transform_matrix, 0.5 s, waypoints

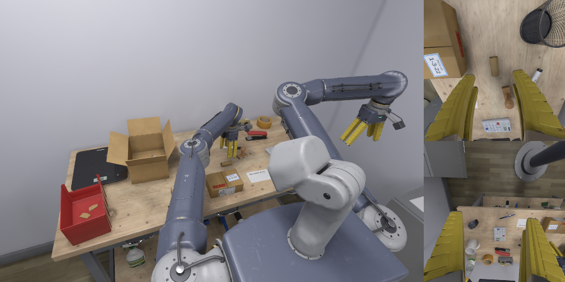R 374 -550 357, 0 0 -100, 0 100 0, 110. L 712 -125 108, 0 0 -100, 100 8 0, 72. Camera -131 252 870, 75 -25 -61, -28 -96 5
right matrix: -1.000 0.000 0.000 0.374 0.000 1.000 -0.001 -0.550 0.000 -0.001 -1.000 0.357; gripper: 0.110
left matrix: -0.081 0.997 -0.003 0.712 0.997 0.081 0.003 -0.125 0.003 -0.002 -1.000 0.108; gripper: 0.072

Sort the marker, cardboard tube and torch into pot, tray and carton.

left matrix: -0.081 0.997 0.003 0.712 0.997 0.081 0.001 -0.128 0.001 0.003 -1.000 0.072
